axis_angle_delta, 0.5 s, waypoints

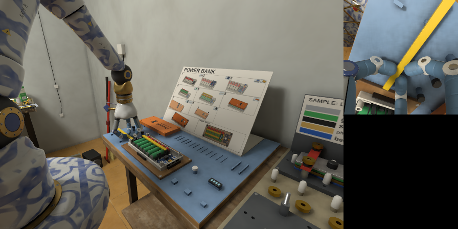R 359 269 872, 1 0 -100, 98 17 1, 12, tips 0 -15 132, 12 7 132, -11 7 132. Base. Camera 197 -349 1184, 48 81 -33, 86 -51 -1

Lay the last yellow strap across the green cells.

position: 0.4 -2.2 3.3; gripper: 0.7; thumb: 0.0 0.3 -0.1; index: -0.2 -0.2 -0.1; middle: 0.2 -0.1 -0.1
base: 0.0 0.0 0.0
